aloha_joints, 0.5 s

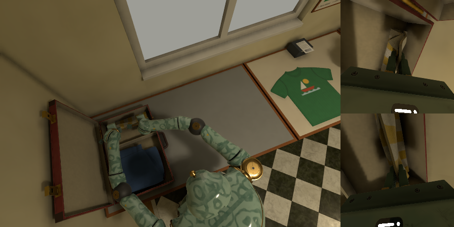R joints 115 -4 -107 51 -129 73 -31, 766 13 75, 60 -4 -80, 77 -25 59, 9. L joints 97 17 -62 50 75 -77 -55, 828 180 82, 60 -10 -80, 76 -25 60, 9. Torso joints 143. Base. Camera 267 54 1110, 36 -20 -91, -62 -78 -7
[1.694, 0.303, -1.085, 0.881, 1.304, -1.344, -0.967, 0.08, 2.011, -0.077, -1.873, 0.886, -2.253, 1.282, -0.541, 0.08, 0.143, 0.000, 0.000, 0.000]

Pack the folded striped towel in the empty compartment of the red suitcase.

[1.691, 0.304, -1.090, 0.885, 1.360, -1.451, -0.941, 0.05, 1.998, -0.079, -1.851, 0.881, -2.191, 1.321, -0.589, 0.05, 0.143, 0.000, 0.000, 0.000]
